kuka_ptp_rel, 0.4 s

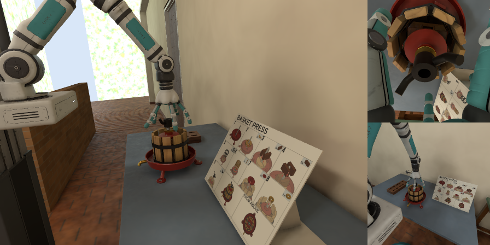R joints -9 33 110 0 37 56, 556 79 217, 0 0 -100, 68 -73 0, 158, tips 0 -90 147, 113 -37 129, 53 73 147, -53 73 147, -109 -35 132. Torso joints 785. Base. Camera 425 -884 470, 19 95 -26, 97 -22 -7

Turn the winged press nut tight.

PTP_REL {A1 3.31, A2 5.83, A3 -12.47, A4 -0.01, A5 6.65, A6 -3.30}
